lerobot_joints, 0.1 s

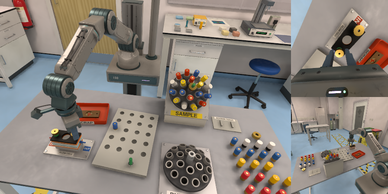R joints 9 51 0 61 0 67 41, 711 -103 104, 0 0 -100, -76 -65 0, 34. Torso joints 518. Camera 1119 184 653, -77 -4 -63, -9 99 5
{"j1.pos": 9.0, "j2.pos": 51.4, "j3.pos": 0.1, "j4.pos": 61.0, "j5.pos": -0.3, "j6.pos": 67.5, "j7.pos": 40.8, "grip.pos": 31, "t1.pos": 517.5}

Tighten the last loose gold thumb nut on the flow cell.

{"j1.pos": 12.2, "j2.pos": 51.6, "j3.pos": 6.6, "j4.pos": 60.9, "j5.pos": -5.6, "j6.pos": 67.6, "j7.pos": 12.2, "grip.pos": 31, "t1.pos": 517.5}
